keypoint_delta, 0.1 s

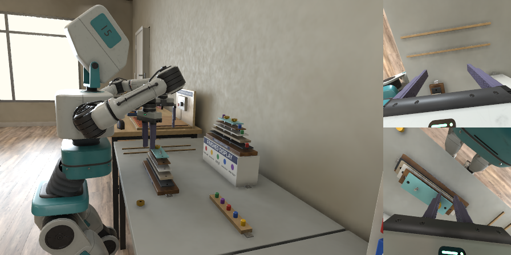R -190 336 1196, 0 100 -1, -75 1 66, 41. L -165 298 1509, 0 100 0, 94 0 33, 128. Base. Camera 477, 1 20 98, 100 -4 0

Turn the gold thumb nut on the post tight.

R500500517495501505502500498 L500500500 B500500500
